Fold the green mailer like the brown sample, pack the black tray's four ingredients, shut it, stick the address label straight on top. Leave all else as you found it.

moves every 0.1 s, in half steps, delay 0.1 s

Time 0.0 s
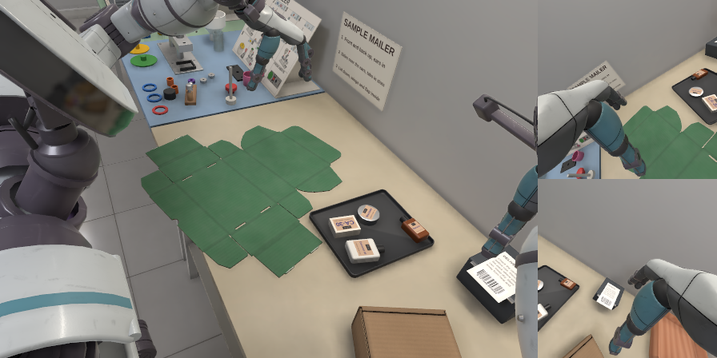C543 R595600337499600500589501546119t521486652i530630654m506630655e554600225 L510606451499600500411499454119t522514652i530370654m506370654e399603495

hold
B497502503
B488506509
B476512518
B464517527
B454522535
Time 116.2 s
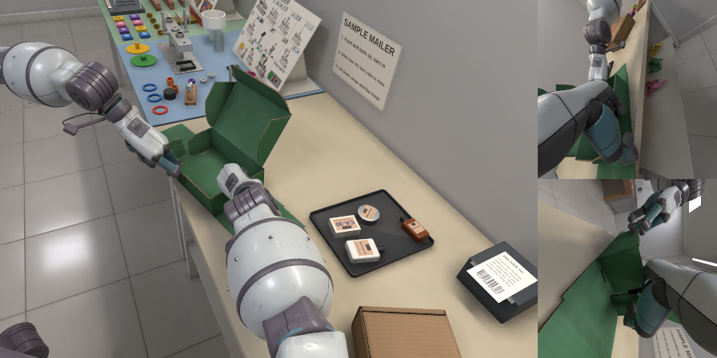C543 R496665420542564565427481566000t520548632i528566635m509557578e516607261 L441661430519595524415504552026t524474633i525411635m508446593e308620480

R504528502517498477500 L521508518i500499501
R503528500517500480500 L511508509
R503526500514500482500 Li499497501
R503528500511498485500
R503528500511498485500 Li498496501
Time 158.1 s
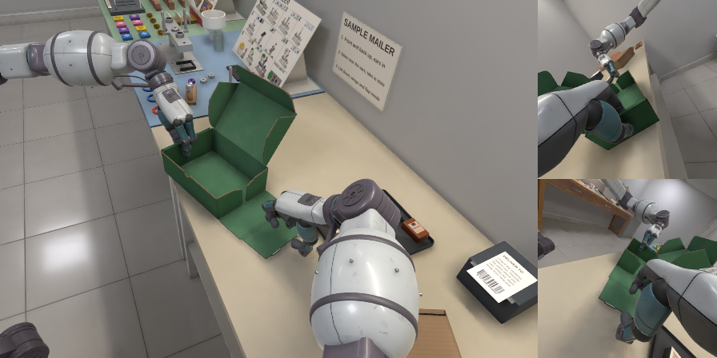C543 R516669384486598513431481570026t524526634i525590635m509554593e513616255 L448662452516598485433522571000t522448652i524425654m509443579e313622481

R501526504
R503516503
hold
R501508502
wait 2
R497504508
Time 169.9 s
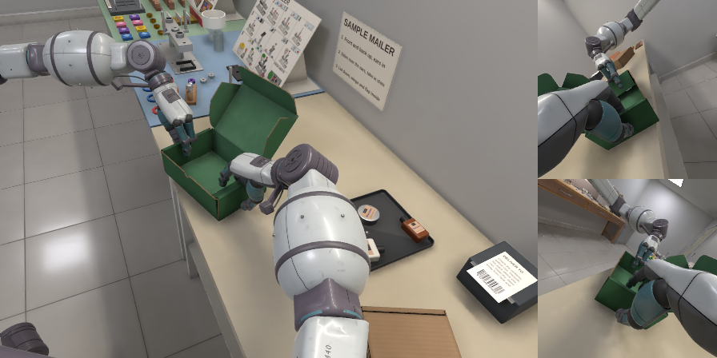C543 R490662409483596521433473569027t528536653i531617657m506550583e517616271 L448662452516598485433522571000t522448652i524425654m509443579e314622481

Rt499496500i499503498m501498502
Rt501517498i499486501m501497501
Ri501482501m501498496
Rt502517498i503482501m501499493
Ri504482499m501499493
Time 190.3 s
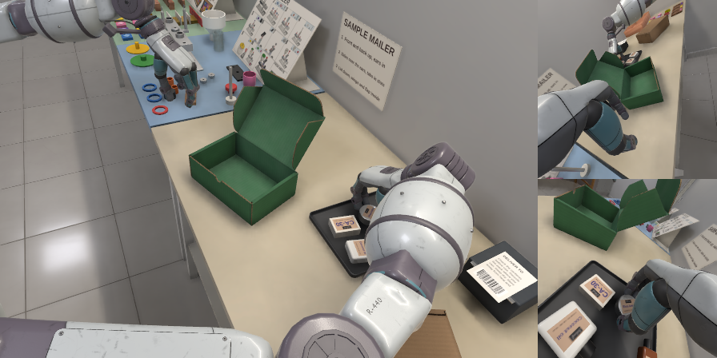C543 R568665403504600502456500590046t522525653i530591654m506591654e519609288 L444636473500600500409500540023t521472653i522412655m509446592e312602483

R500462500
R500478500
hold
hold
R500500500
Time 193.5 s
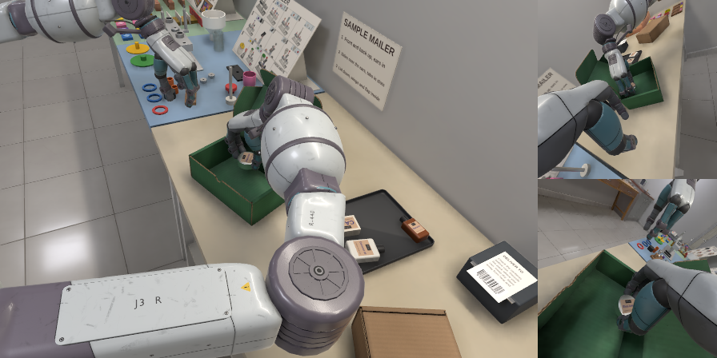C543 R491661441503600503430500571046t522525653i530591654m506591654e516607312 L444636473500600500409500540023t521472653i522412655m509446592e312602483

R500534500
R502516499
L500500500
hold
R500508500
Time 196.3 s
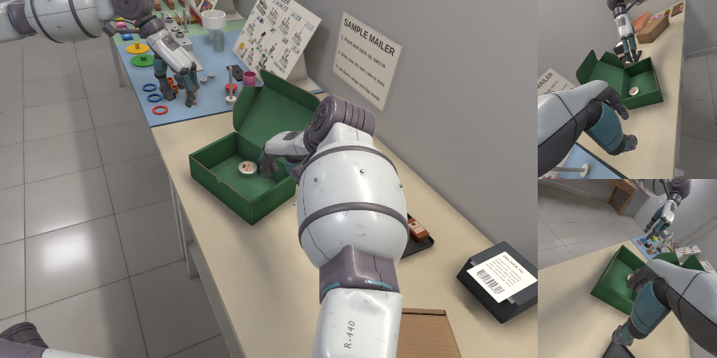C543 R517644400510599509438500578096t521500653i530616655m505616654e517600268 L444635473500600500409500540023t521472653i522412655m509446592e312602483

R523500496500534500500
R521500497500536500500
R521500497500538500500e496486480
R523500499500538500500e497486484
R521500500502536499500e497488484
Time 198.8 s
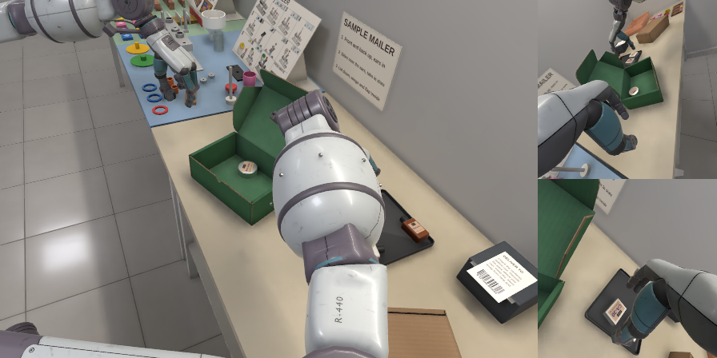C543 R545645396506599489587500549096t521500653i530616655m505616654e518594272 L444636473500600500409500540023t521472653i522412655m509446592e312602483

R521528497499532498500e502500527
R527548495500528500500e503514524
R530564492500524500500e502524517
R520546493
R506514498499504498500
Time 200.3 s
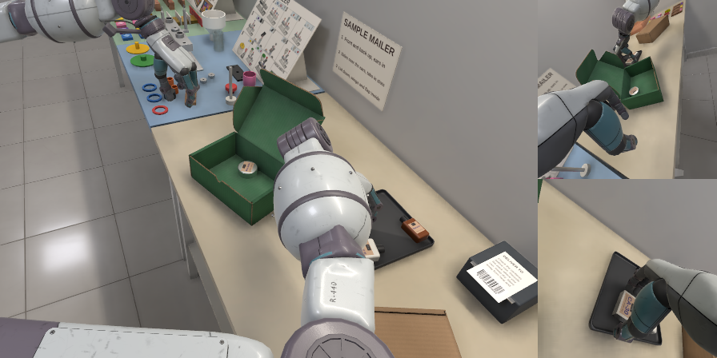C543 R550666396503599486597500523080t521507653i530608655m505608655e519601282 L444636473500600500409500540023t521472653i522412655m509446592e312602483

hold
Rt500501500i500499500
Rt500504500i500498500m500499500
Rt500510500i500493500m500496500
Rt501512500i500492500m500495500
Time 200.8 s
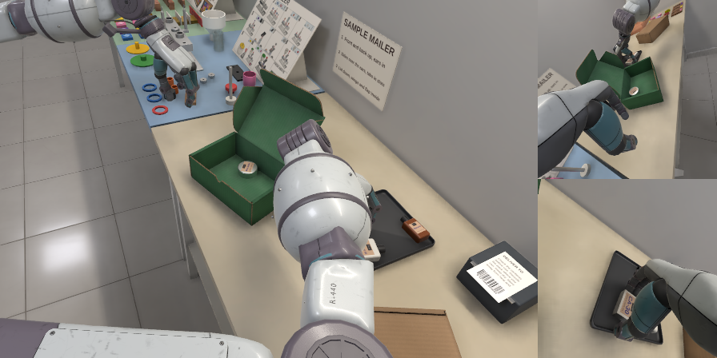C543 R550666396503599487597500523074t521510653i530604655m505605655e519601282 L444636473500600500409500540023t521472653i522412655m509446592e312602483

Rt500499500i500502500m500501500
hold
Rt500492500
R500502500t500501500i500497500m500497500
R498506501t500504500m500495500
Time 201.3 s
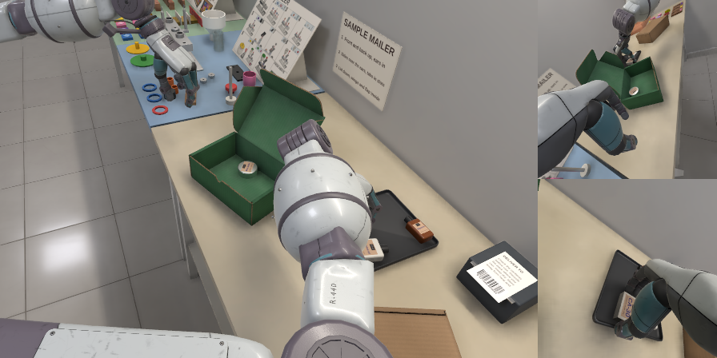C543 R550666396503599487597500523072t521511653i530604655m505604655e519601282 L444636473500600500409500540023t521472653i522412655m509446592e312602483

R500510503i500496500m500495500
R501510502t500505500i500495500m500495500
Ri500495500m500495500
Ri500495500m500495500
Rt502505500i500495500m500499500
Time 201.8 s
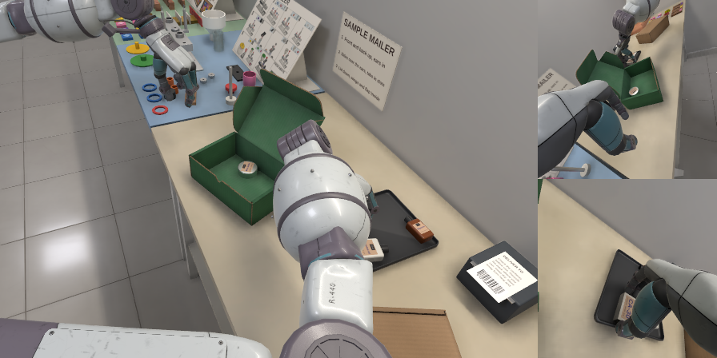C543 R549667396503599487597501523062t520514653i530596655m505596655e519602282 L444635473500600500409500540023t521472653i522412655m509446592e312602483

Rt502500500i500494500
R502506499i500498500
R502500499t502505500i500498499m500498499e500492497
R500488500t502510500i500497499m500497499
R500470500t501513499i500494499m500496499
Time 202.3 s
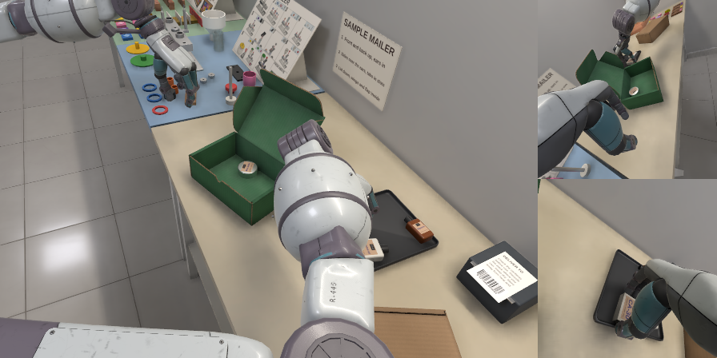C543 R550666396503599486597500523060t521514653i530593655m505595654e519601282 L444636473500600500409500540023t521472653i522412655m509446592e312602483

R500456500t500511499
R500458500i500493499m500495499
R498470501i500492499
R500486500
hold
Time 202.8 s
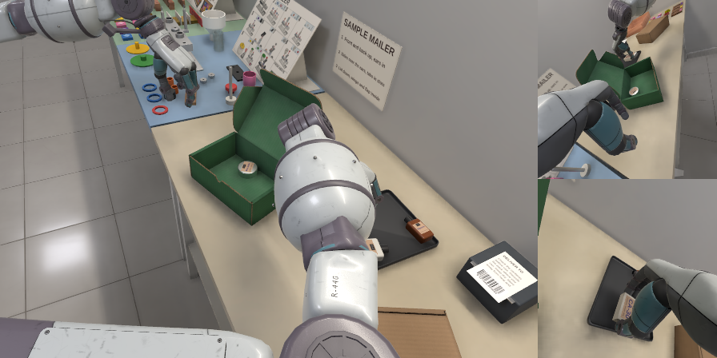C543 R550657396503599487597500523058t521515653i530593654m505595654e519598282 L444635473500600500409500540023t521472653i522412655m509446592e312602483

hold
hold
R483462505500490500500e499478490
R467430508500476500500e498466480
R468434506500468500500
R479466500500466500500
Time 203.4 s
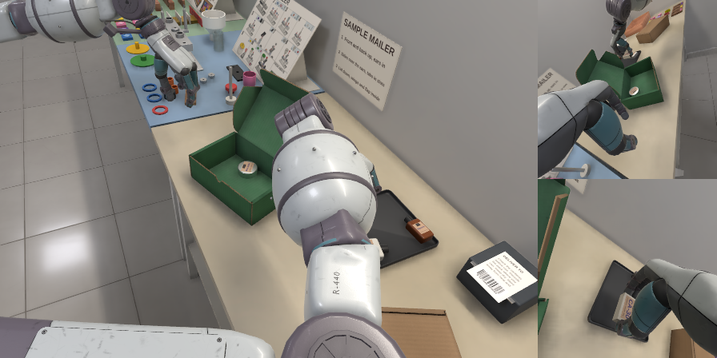C543 R546649397505599487595500531058t521515653i530593654m505594654e519594280 L444636473500600499409500540023t521472653i522412655m509446592e312602483

R487486501498466501500
R490494501498464501500
R490494501501464502500t499511499i500494499
R484494500501464502500e495498464
R482496500500464500500e496498471
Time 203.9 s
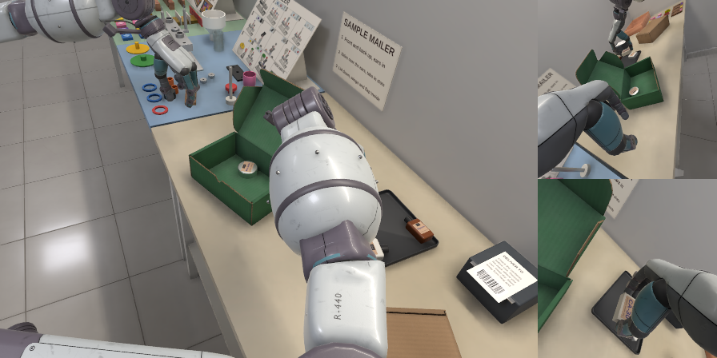C543 R542644398508599489580500561058t521515653i530593654m505595654e518593272 L444636473500600499409500540023t521472653i522412655m509446592e312602483

R482498500500464500500e496500474
R482502500501464502500e496504477
R481498503501464502500e496504477
R479500500501464502500e496502480
R479500500500464500500
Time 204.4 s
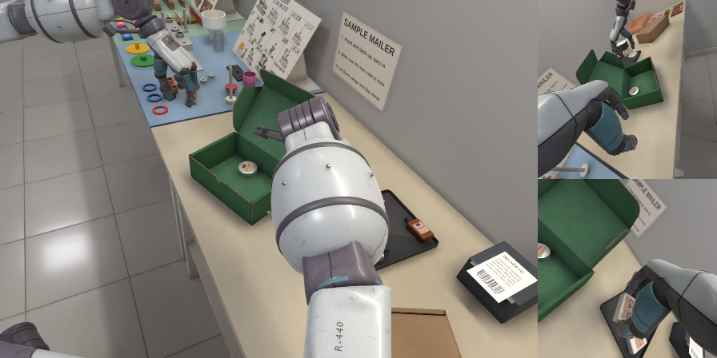C543 R537644398512599492554500584058t520515653i530593654m505595654e517594265 L444636473500600500409500540023t521472653i522412655m509446592e312602483

R479502500500464500500
R480502502500464503500
R481500503500464503500
R480500502500464500500
R479500500500464500500
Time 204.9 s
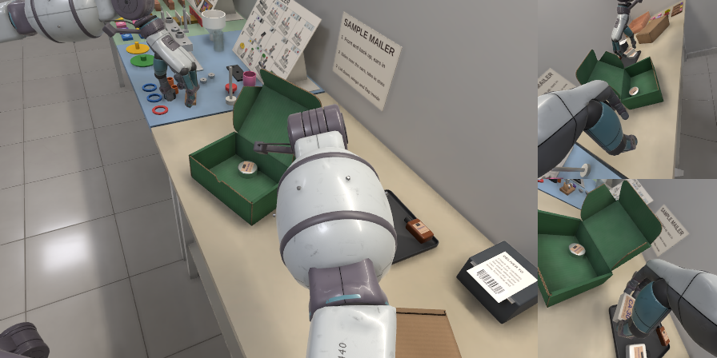C543 R531644399514599497522500597058t520515653i530593654m505595654e516595261 L444636473500600500409500540023t521472653i522412655m509446592e312602483

R482500500498464501500
R480500502500464503500e500500500
R480500502501464502500
R480500502500464500500
R480502502498464501500
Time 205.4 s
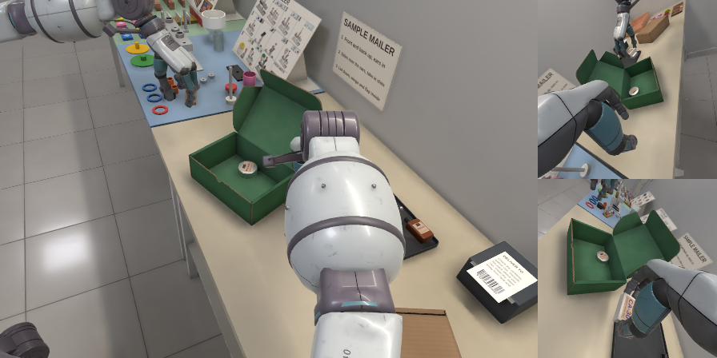C543 R526643399514599502488500599058t520515653i530593654m505595654e516596260 L444636473500600500409500540023t521472653i522412655m509446592e312602483

R480500502498464501500
R480502502498464501500
R480500502500464500500e503504516
R480500502500464500500e504502520
R478500506498466501500e505504527
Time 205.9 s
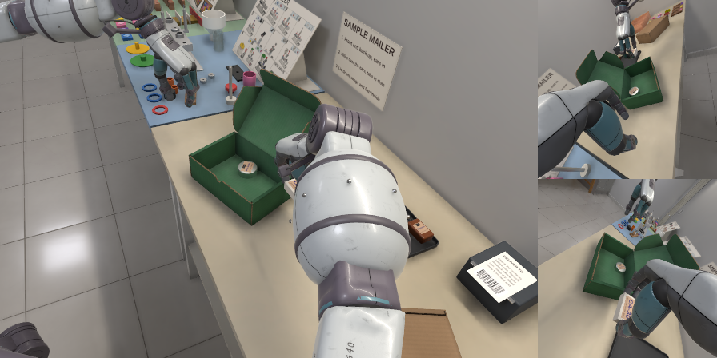C543 R520643400512599507452500588058t520515653i530593654m505595654e517598265 L444636473500600500409500540023t521472653i522412655m509446592e312602483

R475502511498468501500e505506530
R465502530500476500500e506504540
R453504549500484500500e508502557
R445506567e507500566
R445510577e505500573
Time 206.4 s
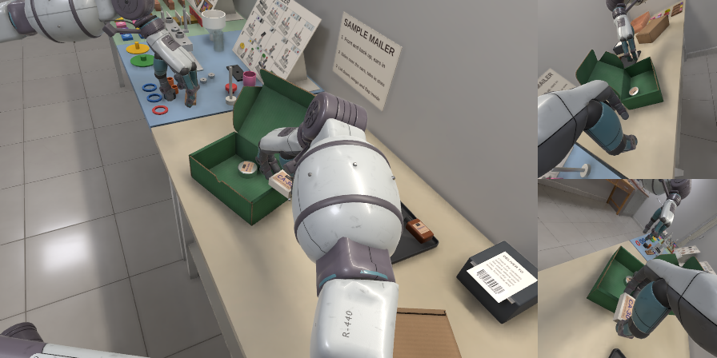C543 R510644408510599510433500574058t520515653i530593654m505595654e519599278 L444635473500600500409500540023t521472653i522412655m509446592e312602483

R468526576
R493544568500500500500
R507558550
R509564532
R508566515e499524511
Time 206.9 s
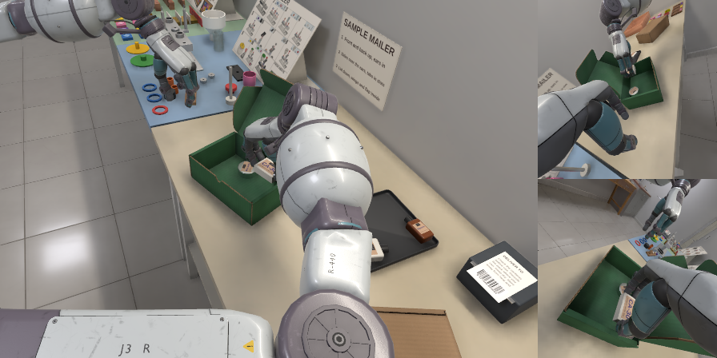C543 R504653425510599509433500574058t520515653i530593654m505595654e519603292 L444636473500600500409500540023t521472653i522412655m509446592e312602483

R503562503
R500550500
R500536500
R500516500
hold
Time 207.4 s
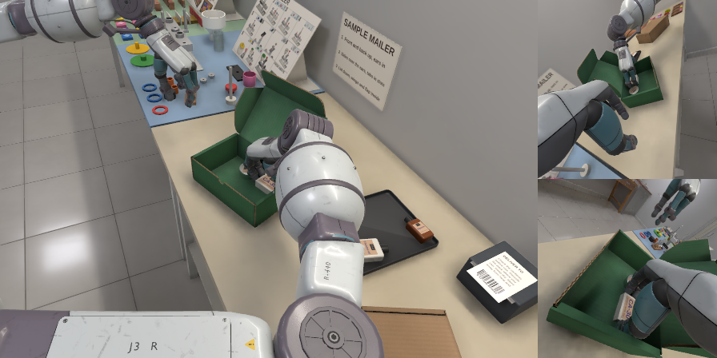C543 R505667427510599509433500574058t520515653i530592654m505594654e518609294 L444635473500600500409500540023t521472653i522412655m509446592e312602483

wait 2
R502506499t500506500i500497500m501498500
R502502499t499500500i500500501m500499500
R500502500t500499500i500501500m500501500
R500500500
R502490499t500499500i500501499m500501500
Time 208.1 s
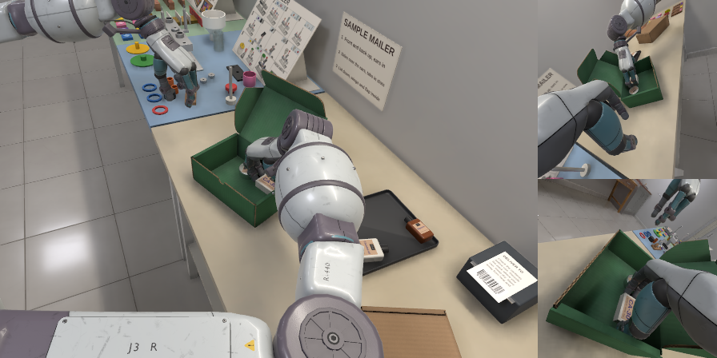C543 R505667427510599509433500574060t519513653i530593655m505595654e518609294 L444636473500600500409500540023t521472653i522412655m509446592e312602483

R502476499i500501500m500501500
R500452500t500495500i500506500m500506500e502474499
R496432495t501492500i500512500m500510500e502466496
R486416475t502491500i500514500m500512500e503460479
R482420452498500501500i500511500m500510500e503464458
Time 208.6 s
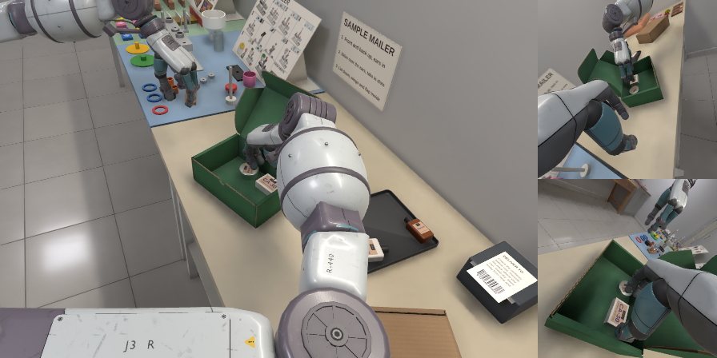C543 R504655426510599509433500574075t520507653i530603654m505603654e519604293 L444635473500600500409500540023t521472653i522412655m509446592e312602483

R510444433495500504500t501498500e501476443
R545472424492500509500t501501500e499492445
R563490423489502512500e498500449
R569494427491504511500e496500450
R575494440494510508500e496498456
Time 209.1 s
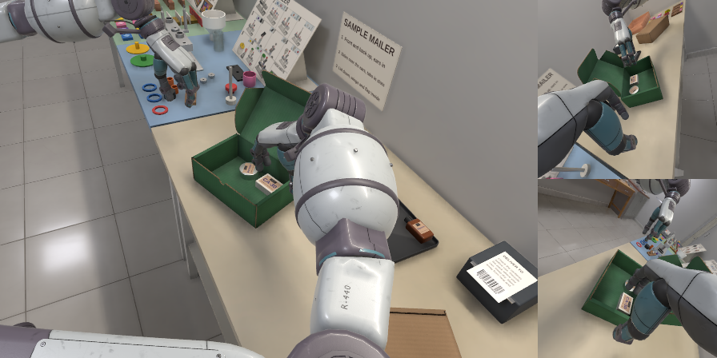C543 R512644407504600504433500575086t521504653i530611654m505611654e519599279 L444635473500600500409500540023t521472653i522412655m509446592e312602483

R583496452494518505500e497498466
R592498465495526504500e497496476
R597502474498530501500e497496479
R594502471499530498500e496496474
R590504463499530498500e496498474
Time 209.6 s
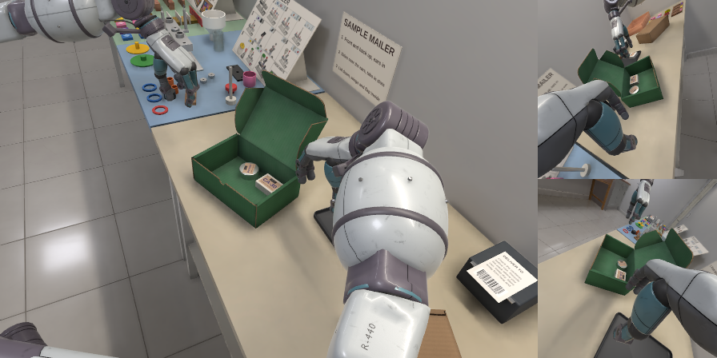C543 R536644396500600501451499587086t522505653i530611654m505611654e518599270 L444635473500600500409500540023t521472653i522412655m509446592e312602483

R583506452500528497500e493500461
R575510443502526499500e490500453
R565522440500526500500
R555534447499524498500
R542552457500522497500
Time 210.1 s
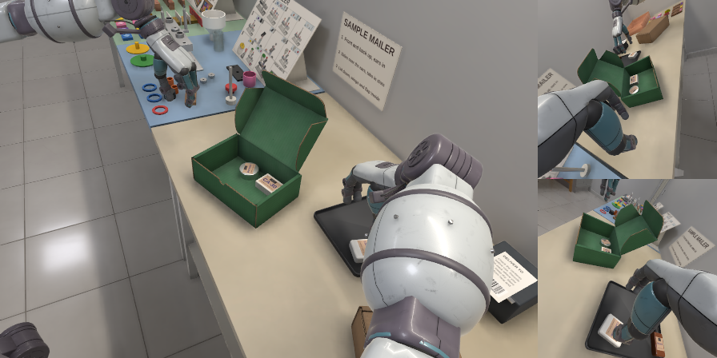C543 R558648381501600500476500597086t522505653i530611654m505611654e515600258 L444635473500600500409500540023t521472653i522412655m509446592e312602483

R529562469502520499500
R514542485
R505514496
hold
hold
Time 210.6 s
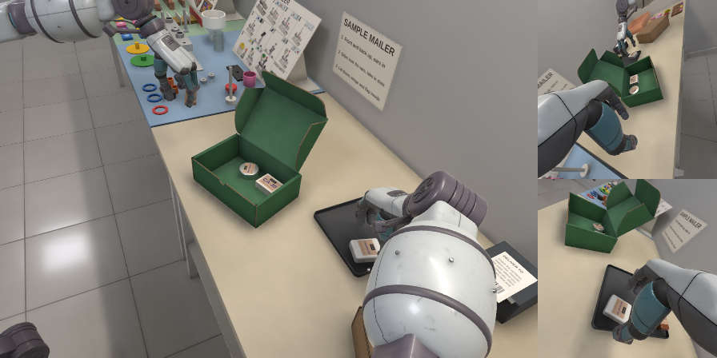C543 R562657376501600501485500599086t522505653i530611654m505611654e514603253 L444635473500600500409500540023t521472653i522412655m509446592e312602483

hold
hold
R494520502t500505500i500496500m500496500e500498500
R490536504t500507500i500494500m500495500
R493538504i500494500m500495500
R498530501t500506500i500494500m500495500
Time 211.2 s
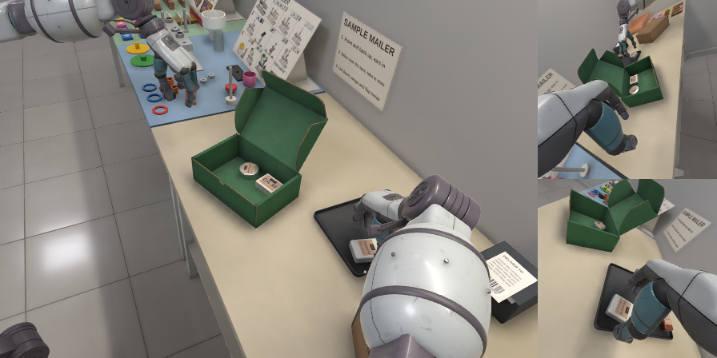C543 R561661377501600500485500599079t522508653i530607654m505608654e514603253 L444635473500600500409500540023t521472653i522412655m509446592e312602483

R501518504t500505500i500494500m500495500
R501510504t500505500i500495500m500495500
R498506504t500504500i500495500m500495500
R498508504t500504500i500495500m500495500
R498510504t500504500i500495500m500495500
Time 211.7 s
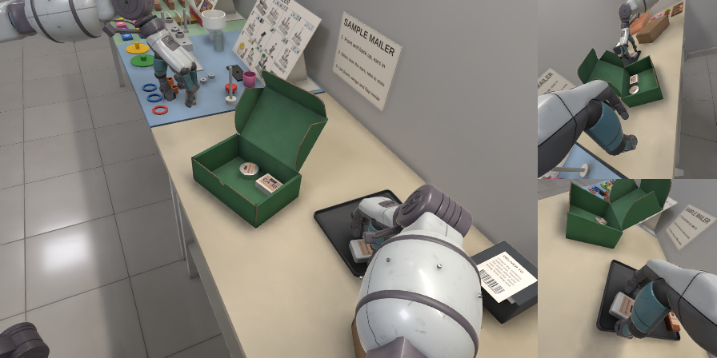C543 R560666378501600500485500599062t522516653i530598654m506600654e514605254 L444635473500600500409500540023t521472653i522412655m509446592e312602483

R500506503t500504500i500495500m500496500
R501502502t500504500i500495500m500496500
R500502500t500504500i500495500m500496500
Rt500504500i500496500m500496500
Rt500499500i500501500m500496500
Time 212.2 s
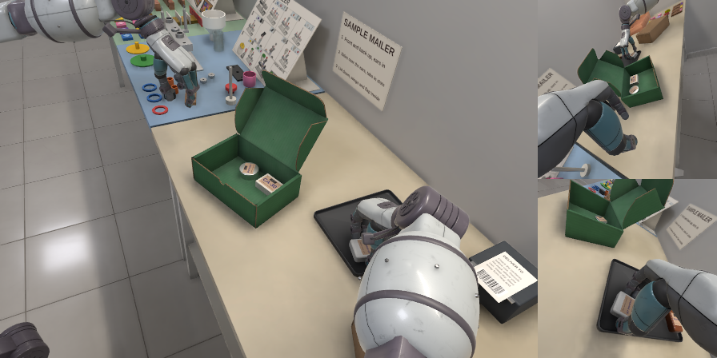C543 R560667378501600500485500599051t522521653i530591654m506594654e514606255 L444635473500600500409500540023t521472653i522412655m509446592e312602483

Rm500496500
Rt500501500i500499500m500501500
Rt500507500i500495500m500501500
R500498500t500512499i500493499m500499500
R500492500t501513498i500492498m500497499
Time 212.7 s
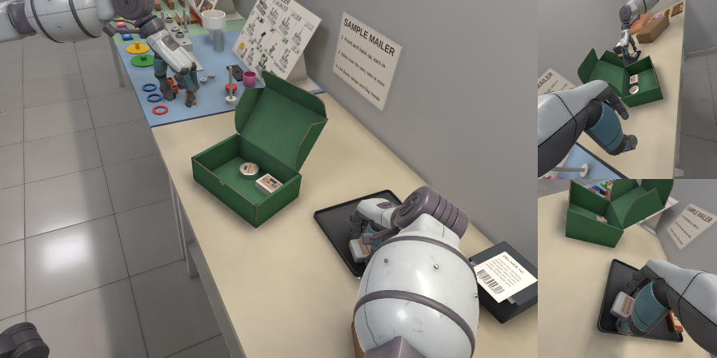C543 R560667378501600500485500599050t522521653i530591655m506592654e514606255 L444636473500600500409500540023t521472653i522412655m509446592e312602483

R501484502t501511498m500496499
R500468500t501512498i499491498m500495499
R500456500i499491499
R500458500
R500470500e503482503
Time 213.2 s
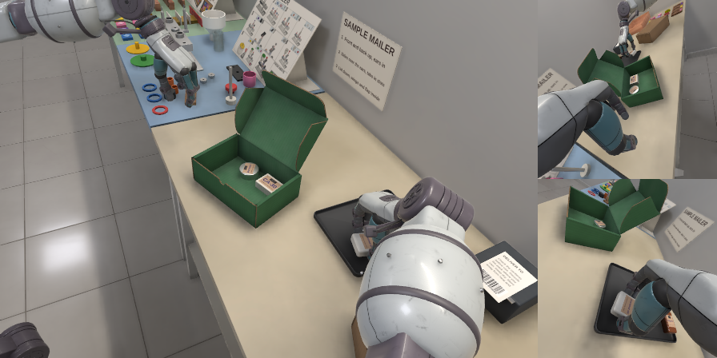C543 R560660378502600501485500599047t521523653i530590654m505591654e514603254 L444635473500600500409500540023t521472653i522412655m509446592e312602483

R500484500e503484503
Re501496502
hold
hold
R491460511500486500500
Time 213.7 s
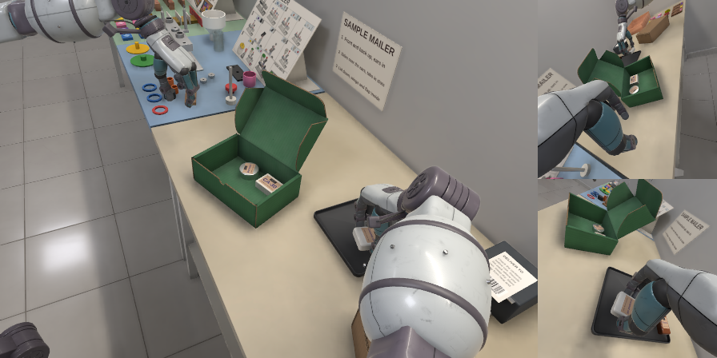C543 R560657378501600500485500599047t521523653i530590655m505591654e514602254 L444636473500600500409500540023t521472653i522412655m509446592e312602483

R477424525500472500500
R453432549499466498500
R432464562497466500500e512490556
R419484563498466501500e509490550
R412490551500466500500e507498542
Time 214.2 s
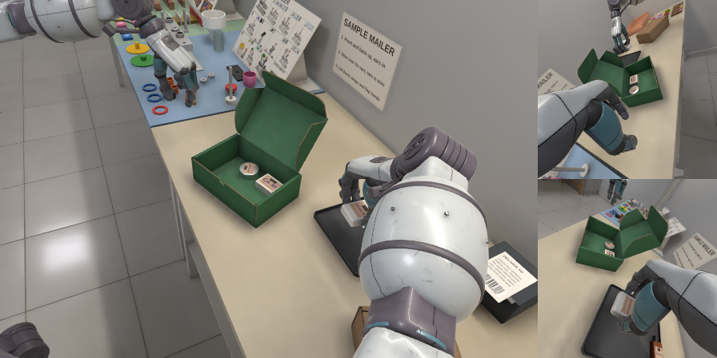C543 R551645388502600500463500593047t521523653i530590655m505591654e517599264 L444635473500600500409500540023t521472653i522412655m509446592e312602483

R404496536500464500500e506502534
R400498526500464500500e504502526
R399500525498468501500e504504529
R399498530500472503500e504502531
R401502542500480503500e503502534
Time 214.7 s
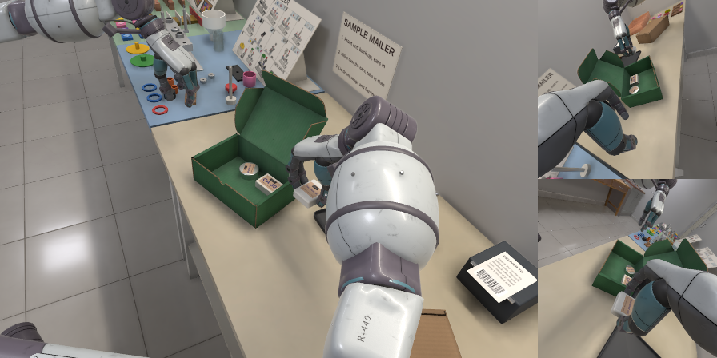C543 R522643399502600501433501574047t521523653i530590655m505591654e518599274 L444635473500600500409500540023t521472653i522412655m509446592e312602483

R404502552e504500544
R408502559500496500500e504498553
R408502562e502498554
R409500563501500502500e500498558
R412502561e499498559
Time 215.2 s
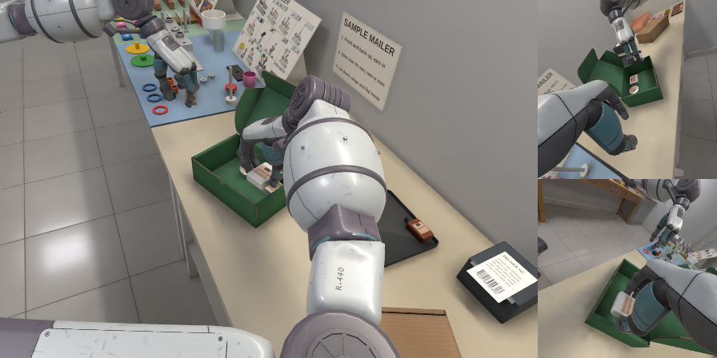C543 R499644412502600501428501569047t521523653i530590655m505591654e519599286 L444635473500600500409500540023t521472653i522412655m509446592e312602483

R424516553e498502552
R441532541
R469554522
R490572506
R502578499e499534496
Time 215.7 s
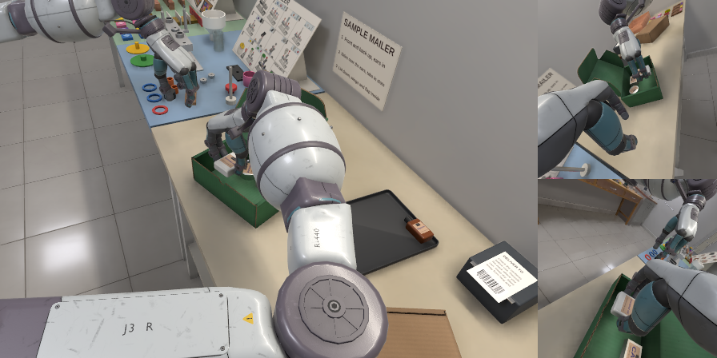C543 R481651425501600500428501569047t521523653i530590655m505591654e519601299 L444636473500600500409500540023t521472653i522412655m509446592e312602483

R503568497e499526496
R500550500e499520496
R500536500
R500518500
hold
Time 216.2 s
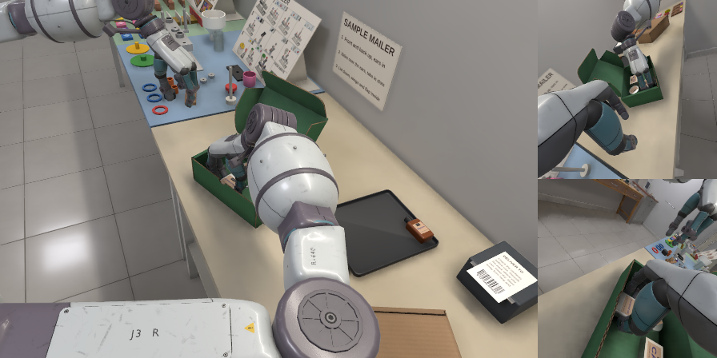C543 R481667424501600501428500569047t521523653i530590655m505591654e518608298 L444635473500600500409500540023t521472653i522412655m509446592e312602483

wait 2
Rt501506499i500496499m500498499
Rt500501500i500499500m500499500
R500500500t500499500i500501500m500501500
R500498500i500501500m500501500
R500488500t500499500i500501500m500502500
R500474500i500501500
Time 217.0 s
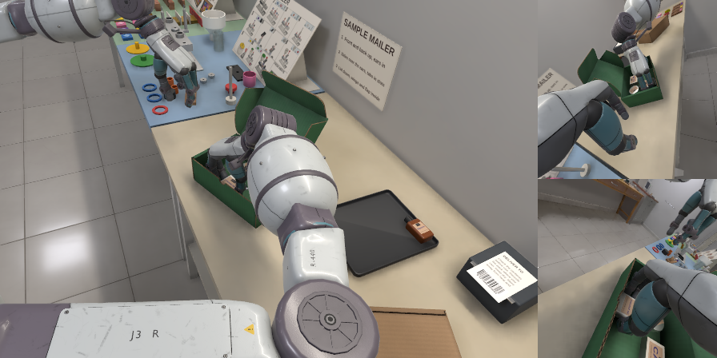C543 R481667424501600501428500569050t521521653i530592655m505592654e518608298 L444636473500600500409500540023t521472653i522412655m509446592e312602483

R500452500t500495500i500505500m500505500
R502432499t500492500i500510500m500508500e503464497
R505416493t500490500i500512500m500511500
R515416487t500490500i500511500m501511500
R543444467t500491500i500509500m501510500
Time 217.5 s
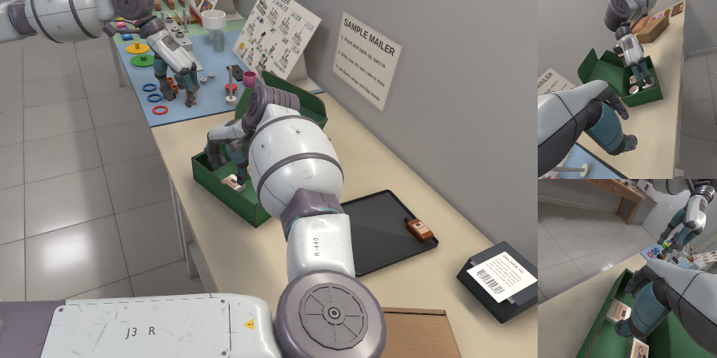C543 R481653424501600501428500569067t521513653i530601655m505600654e519602297 L444636473500600500409500540023t521472653i522412655m509446592e312602483

R574478448t501495500i500506500e502492448
R590494439e501496438
R590496439e500500442
R589496441e499502450
R586494443e498500452
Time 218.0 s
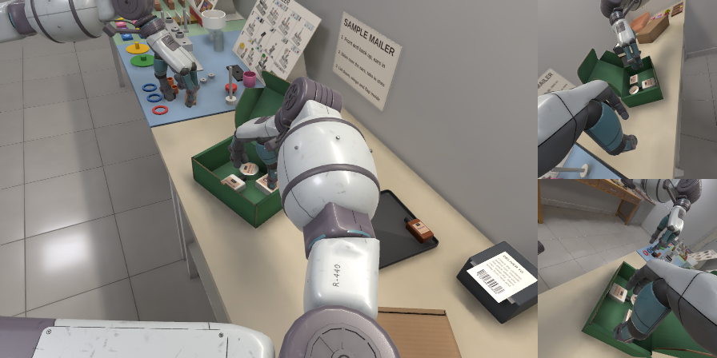C543 R502645409501600502428499569084t522506653i530610655m506610654e519600281 L444635473500600500409500540023t521472653i522412655m509446592e312602483

R583494449499506498500e497498460
R577494457499514498500e496496459
R567498470500522500500e497496466
R556500482500530500500
R553500488499534498500
